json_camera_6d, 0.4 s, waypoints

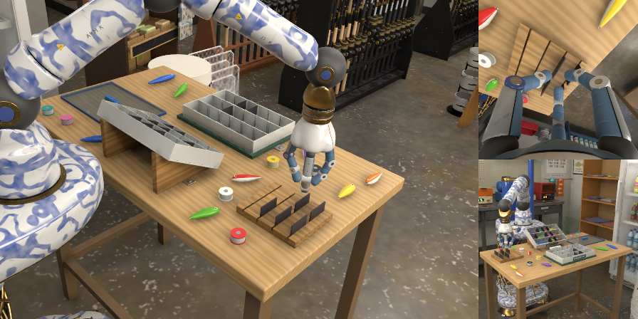R 140 44 994, -7 84 54, 74 41 -54, 25, tips 0 -21 147, 18 10 146, -17 11 146. Base. Camera 647, 6 -84 -53
{"arm": {"position": [0.140, 0.044, 0.994], "rotation": [0.670, -0.366, 0.646, 0.740, 0.405, -0.537], "gripper": 0.025, "thumb": [0.000, -0.021, 0.147], "index": [0.018, 0.010, 0.146], "middle": [-0.017, 0.011, 0.146]}, "base": [0.000, 0.000, 0.000]}

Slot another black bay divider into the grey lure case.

{"arm": {"position": [0.139, 0.058, 1.001], "rotation": [0.676, -0.363, 0.641, 0.734, 0.407, -0.544], "gripper": 0.019, "thumb": [0.000, -0.016, 0.146], "index": [0.015, 0.008, 0.146], "middle": [-0.015, 0.009, 0.146]}, "base": [0.000, 0.000, 0.000]}
